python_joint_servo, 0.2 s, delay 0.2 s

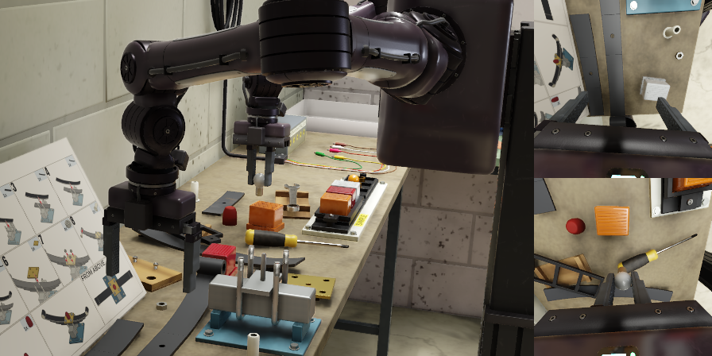R joints 102 69 -116 108 -72 5 43, 424 -320 132, -3 10 -99, -100 8 4, 25. L joints 124 74 -134 117 -76 3 -148, 395 352 165, 1 0 -100, -99 14 -1, 110. Torso joints 823. Base. Camera -37 1423 609, 24 -94 -25, -96 -26 5
right.servo_j([1.780, 1.200, -2.020, 1.882, -1.263, 0.090, 0.745])
right.gripper.move(0.025)
left.servo_j([2.167, 1.287, -2.338, 2.039, -1.323, 0.052, -2.586])
left.gripper.move(0.110)
torso.move(0.823)
base.move(0.000, 0.000, 0.000)

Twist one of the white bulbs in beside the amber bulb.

right.servo_j([1.795, 1.424, -2.020, 1.808, -1.336, 0.081, 0.354])
right.gripper.move(0.019)
left.servo_j([2.159, 1.284, -2.341, 2.035, -1.314, 0.047, -2.587])
torso.move(0.825)
